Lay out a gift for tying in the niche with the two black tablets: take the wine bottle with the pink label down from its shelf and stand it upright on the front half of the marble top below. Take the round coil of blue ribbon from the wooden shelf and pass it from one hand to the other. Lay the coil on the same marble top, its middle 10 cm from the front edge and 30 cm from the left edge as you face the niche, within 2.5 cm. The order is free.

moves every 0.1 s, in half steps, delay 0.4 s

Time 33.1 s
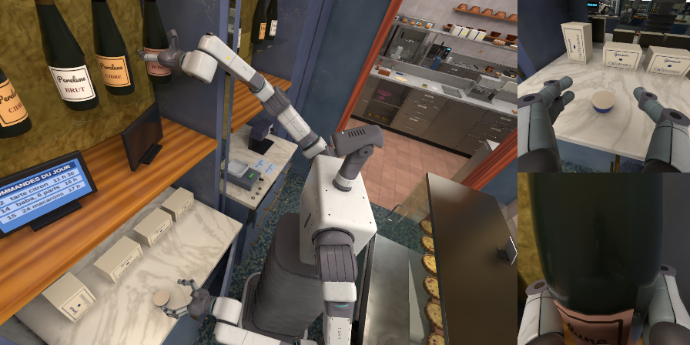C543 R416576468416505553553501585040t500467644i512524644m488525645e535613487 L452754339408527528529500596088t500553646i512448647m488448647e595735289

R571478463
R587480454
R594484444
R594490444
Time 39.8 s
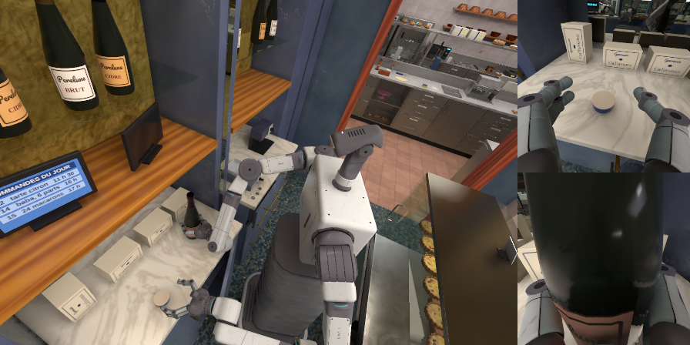C543 R444763432416507554555501584040t500467644i512524644m488525645e516681450 L452755339408527528529500596088t500553646i512448647m488448647e595735289

Rt500499500i500501500m500501500
Rt500499500i500501500m500501500
Rt500499500i500501500m500501500
Rt500499500i500501500m500501500
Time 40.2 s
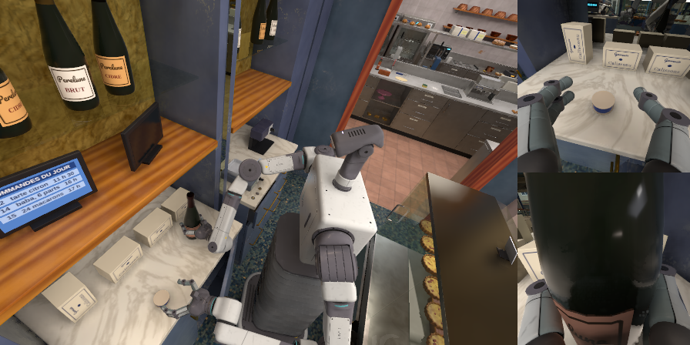C543 R444763432416506554555500584042t500466644i512525644m488525645e516682449 L452754339408527528529500596088t500553646i512448647m488448647e595735289

R504496502t500495501i500509501m500509501
Rt500488501i500519502m500518501
Rt500480500i500527501m500525501
Rt500482500i500523500
Rt500491500i500512500
Rt500499500i500503500m500504500
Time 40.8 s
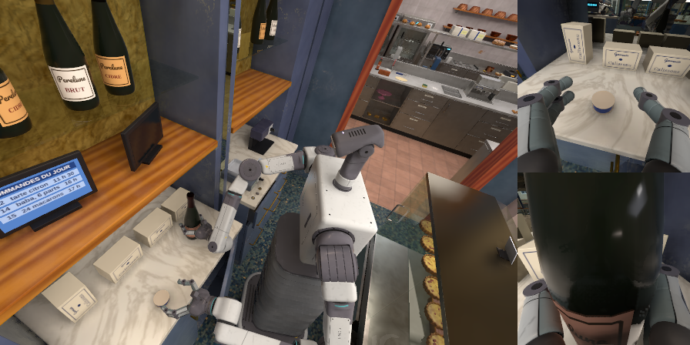C543 R445763432416507554554500584054t500460645i512531645m488532646e516681450 L452754339408527528529500596088t500553646i512448647m488448647e595735289

Rt500502500
hold
R506498498t500499500i500501500m500502500
R521494489t500493500i500507500m500507500
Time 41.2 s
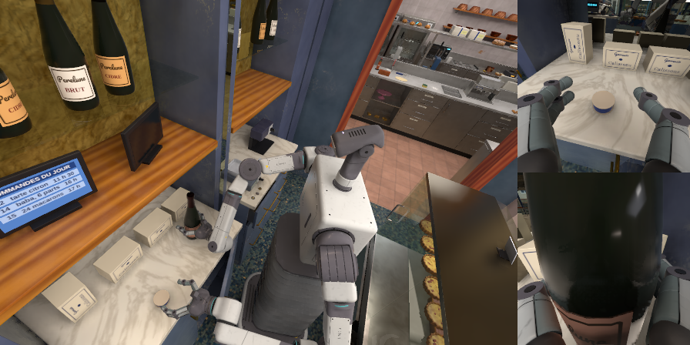C543 R445763432416507554555500584095t500443645i512555646m488553646e516681450 L452754339408527528529500596088t500553646i512448647m488448647e595735289

R538490477t500493500m500508500
R552486467
R563484462
R561486462t500499500
R552488467502502500500
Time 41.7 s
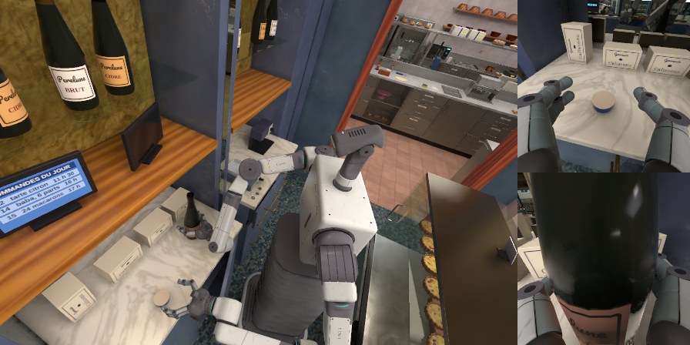C543 R447763430416507554554500584100t500441645i512558647m488558647e516680449 L452754339408527528529500596088t500553646i512448647m488448647e595735289

R546490473
R535490480
R519492491500500500500
R508496499
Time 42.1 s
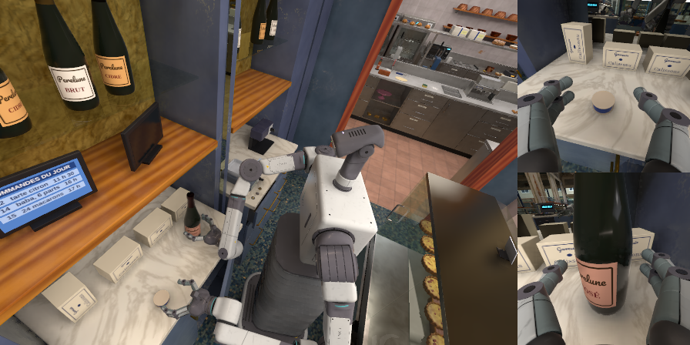C543 R460760422416507554554500584107t500437645i512561646m488562647e517679445 L452754338408527528529500596088t500553646i512448647m488448647e595735289

hold
hold
hold
hold
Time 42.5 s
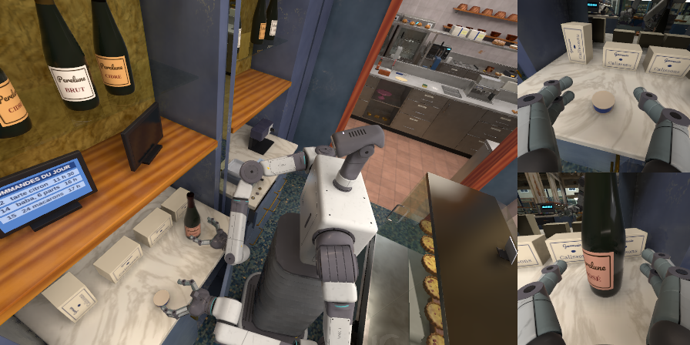C543 R465759418417507555555499584108t500437645i512561646m488562647e517679443 L452754339408527528529500596088t500553646i512448647m488448647e595735289

hold
hold
hold
hold
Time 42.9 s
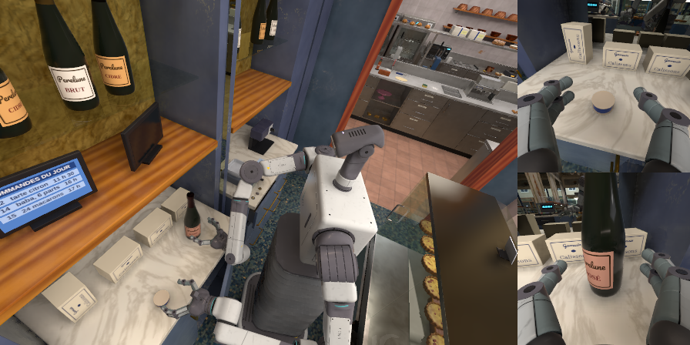C543 R465759418417507555555499584108t500437645i512561646m488562647e517679443 L452754339408527528529500596088t500553646i512448647m488448647e595735289

hold
hold
hold
hold
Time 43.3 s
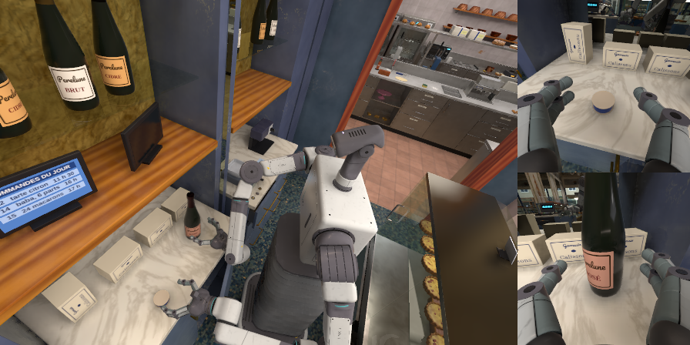C543 R465759418417507555555499584108t500437645i512561646m488562647e517679443 L452754339408527528529500596088t500553646i512448647m488448647e595735289

hold
hold
hold
hold
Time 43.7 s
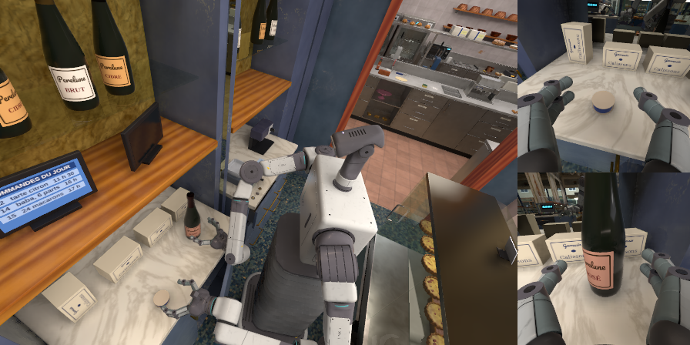C543 R465759418417507555555499584108t500437645i512561646m488562647e517679443 L452754339408527528529500596088t500553646i512448647m488448647e595735289

done
